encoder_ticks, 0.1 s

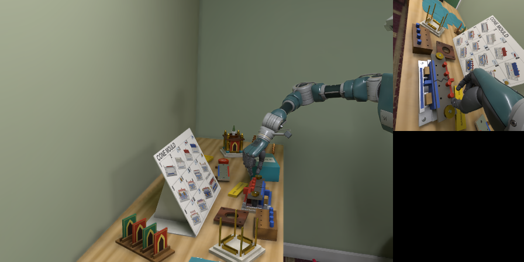R joints 76 48 -98 98 -119 39 -152, 575 -102 107, 0 0 -100, 82 58 0, 11, tips 15 29 125, 15 65 125, 6 43 74, -10 40 66, -22 39 59. Torso joints 761. Base. Camera 878 1292 617, -4 -97 -24, -100 3 3
2916,2590,930,3163,692,2490,313,11,15,29,125,15,65,125,6,43,74,-10,40,66,-22,39,59,761,0,0,2048

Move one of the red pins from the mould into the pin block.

2906,2587,929,3159,680,2484,319,11,15,28,125,15,65,125,6,43,74,-10,40,65,-21,39,59,761,0,0,2048
